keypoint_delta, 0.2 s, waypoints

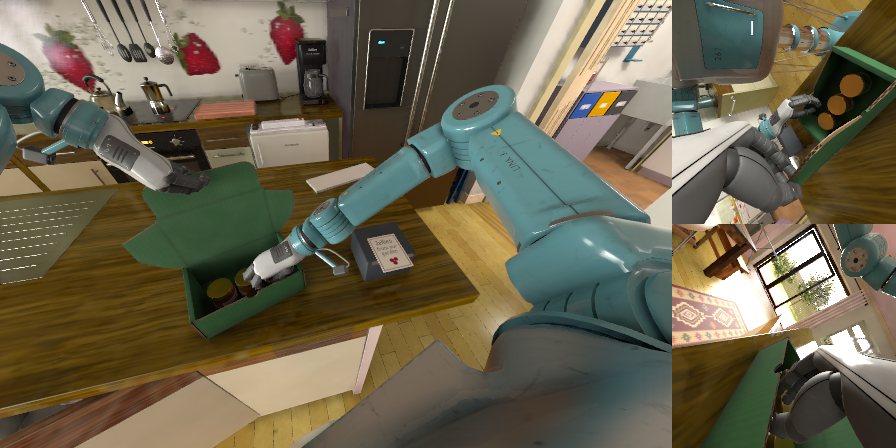R -157 448 295, -35 92 18, -85 -23 -48, 22, tips 15 28 125, 21 65 126, 4 66 125. L -269 227 375, 26 63 73, -74 -35 57, 6, tips 16 -35 124, 21 -57 125, 4 -55 126. Base. Head -32 43. Camera 521, 0 68 74, 100 0 0

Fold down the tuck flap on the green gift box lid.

R500500500i500500500m500500500 L501500499504501498497499503t500501500i500505500m500500499 B500500500
